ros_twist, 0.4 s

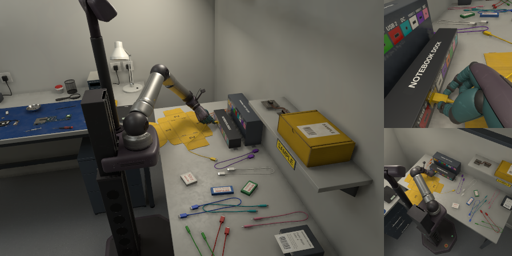R 520 362 886, 67 -4 -74, -4 -100 2, 4, tips 17 33 124, 16 60 125, 6 45 62, -10 43 56, -22 42 51. Base. Camera 152 -1165 1819, 12 84 -53, 98 -17 -4

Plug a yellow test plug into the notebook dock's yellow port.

twist: {linear: {x: 0.000, y: 0.000, z: 0.000}, angular: {x: 0.00, y: 0.00, z: 0.00}}
gripper: {position: 0.011}
thumb: {thumb_x: 0.000, thumb_y: -0.024, thumb_z: 0.004}
index: {index_x: -0.001, index_y: 0.024, index_z: 0.004}
middle: {middle_x: 0.000, middle_y: 0.000, middle_z: 0.000}
ring: {ring_x: 0.000, ring_y: 0.000, ring_z: 0.000}
little: {little_x: 0.000, little_y: 0.000, little_z: 0.000}
cmd_vel: {linear: {x: 0.000, y: 0.000}, angular: {z: 0.000}}
